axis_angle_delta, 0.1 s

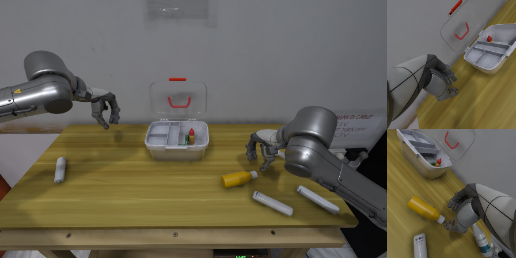R 576 -156 831, 0 0 -100, 92 39 0, 37, tips 14 24 134, 26 77 136, 6 77 135, -11 44 72. L 635 332 911, 0 0 -100, -96 27 0, 18, tips 16 -34 134, 25 -68 136, 6 -68 136, -11 -44 72. Base. Head 5 37. Camera 142 9 1275, 80 7 -60, 9 -100 0

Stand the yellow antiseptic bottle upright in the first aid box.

right position: 0.0 -0.1 -2.3; rotation: 0.00 -0.38 -0.93 0.8; gripper: 3.7; thumb: 0.0 0.0 0.0; index: 0.0 0.0 0.0; middle: 0.0 0.0 0.0; ring: 0.0 0.0 0.0
left position: 0.0 0.0 0.0; gripper: 1.8; thumb: 0.0 0.0 0.0; index: 0.0 0.0 0.0; middle: 0.0 0.0 0.0; ring: 0.0 0.1 0.0
base: 0.0 0.0 0.0
head: -0.1 0.0
